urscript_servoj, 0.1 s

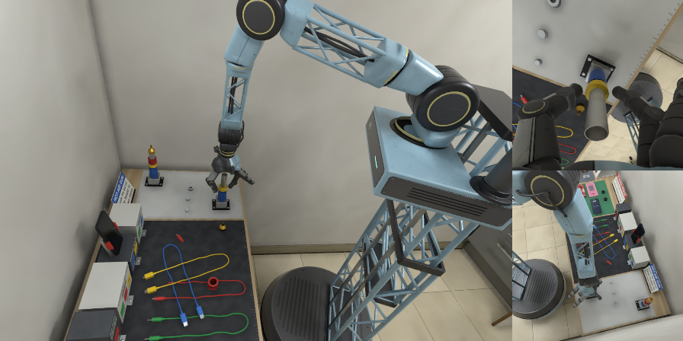R joints -4 72 -14 104 72 14 64, 626 -85 902, 0 0 -100, -73 -69 0, 49, tips 0 -37 176, 30 123 158, 0 35 178, -30 125 157. Torso joints 867. Camera 399 788 1752, 9 -77 -63, -96 -24 16
servoj([-0.0675, 1.2534, -0.2484, 1.8181, 1.2624, 0.2496, 1.1210])
rq_move(172)
set_thumb([0.000, -0.037, 0.176])
set_index([0.030, 0.123, 0.158])
set_middle([0.000, 0.035, 0.178])
set_ring([-0.030, 0.125, 0.157])
set_torso([0.867])

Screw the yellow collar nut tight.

servoj([-0.0049, 1.2409, -0.1788, 1.8155, 1.0950, 0.1933, 0.7775])
rq_move(173)
set_index([0.030, 0.124, 0.157])
